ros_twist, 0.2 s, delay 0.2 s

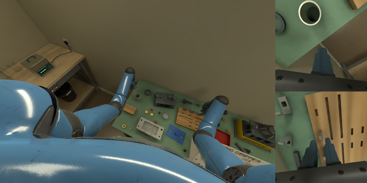R 526 -442 93, 0 -1 -100, -99 12 0, 21. L 592 216 119, 1 0 -100, -50 86 0, 0. Base. Camera 97 18 902, 51 14 -85, 27 -96 0

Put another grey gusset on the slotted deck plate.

right_twist: {linear: {x: 0.000, y: 0.000, z: -0.054}, angular: {x: 0.00, y: 0.00, z: 0.00}}
right_gripper: {position: 0.021}
left_twist: {linear: {x: 0.000, y: 0.000, z: 0.000}, angular: {x: 0.00, y: 0.00, z: 0.00}}
left_gripper: {position: 0.000}
cmd_vel: {linear: {x: 0.000, y: 0.000}, angular: {z: 0.00}}
